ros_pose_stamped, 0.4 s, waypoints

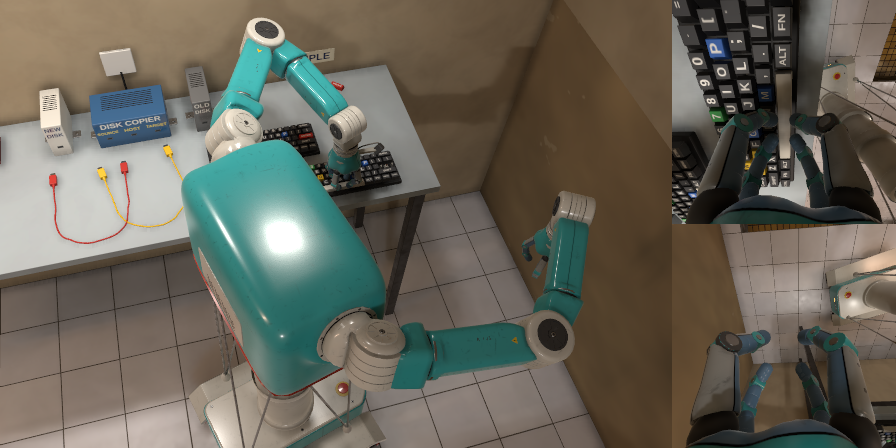R 565 -211 934, 1 0 -100, -45 89 -1, 44, tips 0 -29 123, 29 0 124, 0 29 123, -29 0 123. L 315 255 863, 0 -1 -100, 49 -87 1, 22, tips 0 18 123, 18 0 123, 0 -18 123, -18 0 123. Base. Camera -267 -586 2194, 31 46 -83, 86 -50 5
right_pose: {position: {x: 0.5649, y: -0.2105, z: 0.9336}, orientation: {x: -0.232, y: 0.973, z: -0.002, w: 0.003}}
right_gripper: {position: 0.0439}
right_thumb: {thumb_x: 0.0000, thumb_y: -0.0287, thumb_z: 0.1234}
right_index: {index_x: 0.0288, index_y: 0.0000, index_z: 0.1236}
right_middle: {middle_x: 0.0000, middle_y: 0.0286, middle_z: 0.1232}
right_ring: {ring_x: -0.0287, ring_y: 0.0000, ring_z: 0.1230}
left_pose: {position: {x: 0.3154, y: 0.2546, z: 0.8628}, orientation: {x: 0.968, y: 0.251, z: 0.000, w: 0.003}}
left_gripper: {position: 0.0220}
left_thumb: {thumb_x: 0.0000, thumb_y: 0.0176, thumb_z: 0.1233}
left_index: {index_x: 0.0181, index_y: 0.0000, index_z: 0.1233}
left_middle: {middle_x: 0.0000, middle_y: -0.0178, middle_z: 0.1233}
left_ring: {ring_x: -0.0183, ring_y: 0.0000, ring_z: 0.1234}
base: {forward: 0.0000, left: 0.0000, turn_left: 0.000}

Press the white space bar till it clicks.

right_gripper: {position: 0.0440}
right_thumb: {thumb_x: 0.0000, thumb_y: -0.0283, thumb_z: 0.1232}
right_index: {index_x: 0.0289, index_y: 0.0000, index_z: 0.1236}
right_middle: {middle_x: 0.0000, middle_y: 0.0282, middle_z: 0.1233}
right_ring: {ring_x: -0.0288, ring_y: 0.0000, ring_z: 0.1229}
left_pose: {position: {x: 0.3152, y: 0.2544, z: 0.8635}, orientation: {x: 0.968, y: 0.250, z: 0.000, w: 0.003}}
left_gripper: {position: 0.0063}
left_thumb: {thumb_x: 0.0000, thumb_y: 0.0093, thumb_z: 0.1234}
left_index: {index_x: 0.0094, index_y: 0.0000, index_z: 0.1235}
left_middle: {middle_x: 0.0000, middle_y: -0.0091, middle_z: 0.1235}
left_ring: {ring_x: -0.0089, ring_y: 0.0000, ring_z: 0.1236}
